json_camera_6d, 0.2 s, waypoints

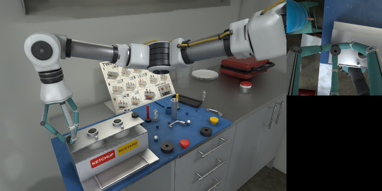R -239 140 599, 5 90 43, 98 -14 16, 20, tips 0 -14 198, 16 9 198, -14 10 198. Base. Camera 525, -6 -90 -43
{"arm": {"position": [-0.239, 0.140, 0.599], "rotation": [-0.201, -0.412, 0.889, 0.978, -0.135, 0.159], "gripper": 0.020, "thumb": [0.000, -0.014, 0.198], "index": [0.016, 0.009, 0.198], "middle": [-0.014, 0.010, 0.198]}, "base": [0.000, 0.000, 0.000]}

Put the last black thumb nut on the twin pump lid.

{"arm": {"position": [-0.240, 0.141, 0.602], "rotation": [0.331, -0.423, 0.843, 0.942, 0.097, -0.321], "gripper": 0.005, "thumb": [0.001, 0.001, 0.194], "index": [-0.009, -0.005, 0.188], "middle": [0.009, -0.002, 0.189]}, "base": [0.000, 0.000, 0.000]}
